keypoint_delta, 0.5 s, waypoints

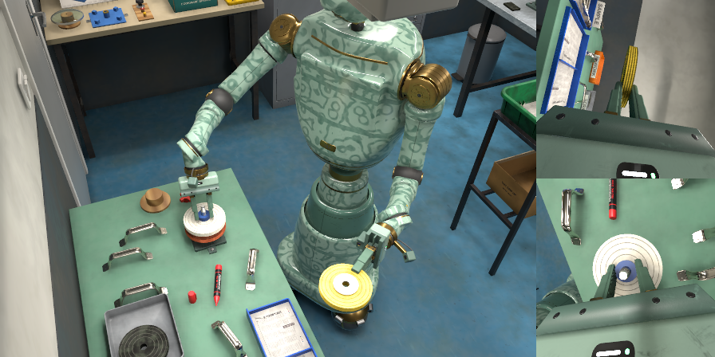R -191 1116 1015, 10 91 -40, -97 0 -25, 32. L 215 1017 739, -59 0 -80, 0 -100 0, 13. Base. Camera 1220, 0 69 72, 100 0 0

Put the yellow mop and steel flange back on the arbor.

R500502500522499505477499494 L500500500499512500499487499 B500500500
